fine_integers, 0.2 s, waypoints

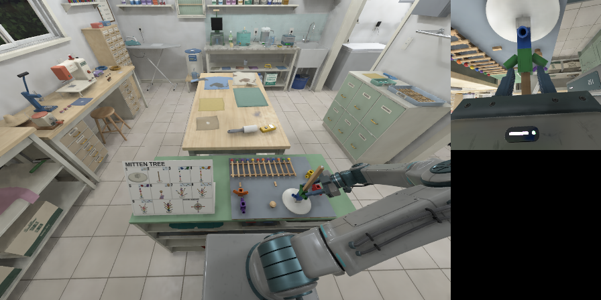R 370 -252 942, 8 70 -71, -100 9 -2, 40. Base. Camera 4 149 1604, 69 -1 -72, -1 -100 0
36957,-25219,94249,-16702,18128,6710,3998,0,0,0

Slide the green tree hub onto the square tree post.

36972,-25266,94381,-16712,18128,6690,4001,-1,-1,4
